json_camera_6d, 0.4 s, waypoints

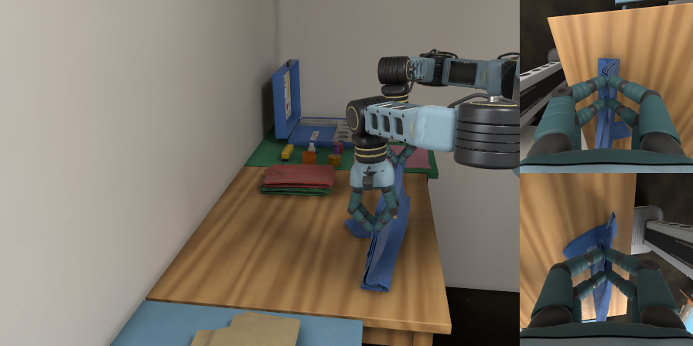R 347 -37 1474, 11 95 30, 96 -2 -29, 0, tips 18 -11 128, 19 5 128, -19 7 128, -19 -8 128. L 229 100 1172, 11 95 30, -96 2 29, 0, tips 19 9 128, 19 -7 128, -19 -7 128, -19 9 128. Base. Camera 624, -3 -95 -33
{"right": {"position": [0.347, -0.037, 1.474], "rotation": [0.270, -0.318, 0.909, 0.956, -0.021, -0.291], "gripper": 0.000, "thumb": [0.018, -0.011, 0.128], "index": [0.019, 0.005, 0.128], "middle": [-0.019, 0.007, 0.128], "ring": [-0.019, -0.008, 0.128]}, "left": {"position": [0.229, 0.100, 1.172], "rotation": [-0.273, 0.319, -0.908, -0.955, 0.021, 0.294], "gripper": 0.000, "thumb": [0.019, 0.009, 0.128], "index": [0.019, -0.007, 0.128], "middle": [-0.019, -0.007, 0.128], "ring": [-0.019, 0.009, 0.128]}, "base": [0.000, 0.000, 0.000]}

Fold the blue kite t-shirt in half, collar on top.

{"right": {"position": [0.349, -0.038, 1.474], "rotation": [0.271, -0.318, 0.909, 0.956, -0.022, -0.293], "gripper": 0.000, "thumb": [0.018, 0.012, 0.115], "index": [0.019, -0.026, 0.103], "middle": [-0.019, -0.026, 0.103], "ring": [-0.019, 0.025, 0.103]}, "left": {"position": [0.231, 0.099, 1.171], "rotation": [-0.274, 0.321, -0.907, -0.956, 0.009, 0.292], "gripper": 0.000, "thumb": [0.019, -0.014, 0.114], "index": [0.019, 0.026, 0.103], "middle": [-0.019, 0.026, 0.102], "ring": [-0.019, -0.026, 0.102]}, "base": [0.000, 0.000, 0.000]}
